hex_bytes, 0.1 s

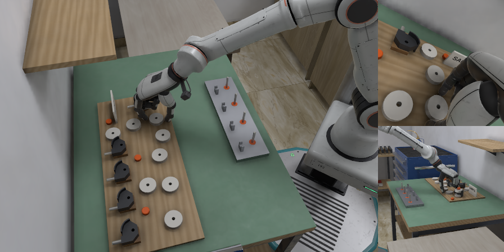R -120 795 711, 0 100 0, -99 0 11, 35, tips 22 27 177, 22 106 178, 8 61 106, -14 57 94, -30 55 85. Base. Camera 827, -1 77 64, 100 1 0

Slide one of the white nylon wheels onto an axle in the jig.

7FB8007FB800800800CCF8008198007FE7D9800800800800800800800800800800800800800
